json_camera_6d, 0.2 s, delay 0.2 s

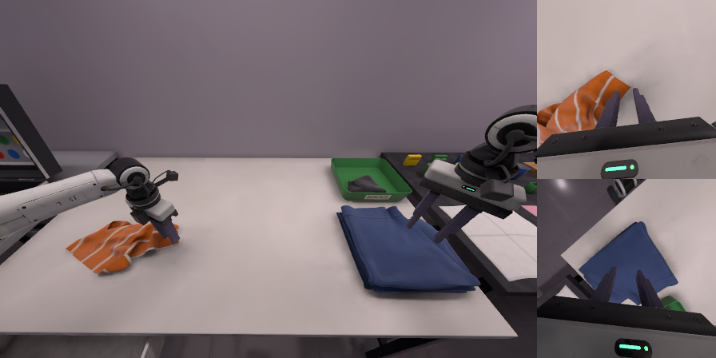R 382 123 437, 0 77 64, -71 -46 54, 46. L -317 185 577, 0 76 64, 91 27 -32, 31. Base. Head 0 40. Camera 1376, 0 -77 -64
{"right": {"position": [0.382, 0.123, 0.437], "rotation": [-0.709, 0.453, -0.541, -0.705, -0.456, 0.543], "gripper": 0.046}, "left": {"position": [-0.317, 0.185, 0.577], "rotation": [0.422, -0.584, 0.693, 0.907, 0.272, -0.323], "gripper": 0.031}, "base": [0.000, 0.000, 0.000], "head": [0.000, 0.698]}

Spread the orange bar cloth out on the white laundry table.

{"right": {"position": [0.382, 0.123, 0.437], "rotation": [-0.710, 0.452, -0.540, -0.704, -0.458, 0.543], "gripper": 0.046}, "left": {"position": [-0.321, 0.200, 0.592], "rotation": [0.414, -0.586, 0.696, 0.910, 0.266, -0.317], "gripper": 0.031}, "base": [0.000, 0.000, 0.000], "head": [0.000, 0.698]}
